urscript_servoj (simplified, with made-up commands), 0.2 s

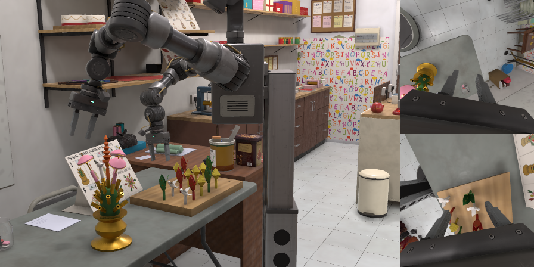R joints 87 54 -121 112 -59 -6 86, 396 -363 242, -10 7 -99, 84 -52 -12, 80. L joints 124 40 -124 116 -73 0 102, 534 344 496, 28 16 -95, 81 50 32, 41. Torso joints 931. Base. Camera 66 1759 769, 7 -98 -19, -100 -6 -2
right: servoj([1.5148, 0.9383, -2.1053, 1.9471, -1.0332, -0.1089, 1.5061])
right: rq_move(70)
left: servoj([2.1661, 0.7043, -2.1614, 2.0194, -1.2799, 0.0017, 1.7814])
left: rq_move(160)
set_torso([0.931])
set_base([0.000, 0.000, 0.0000])

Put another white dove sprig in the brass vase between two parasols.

right: servoj([1.4556, 1.0332, -2.1380, 1.9839, -0.9733, -0.2505, 1.3920])
left: servoj([2.1613, 0.7036, -2.1628, 2.0173, -1.2771, -0.0029, 1.7808])
set_torso([0.933])
set_base([0.000, 0.000, -0.0001])
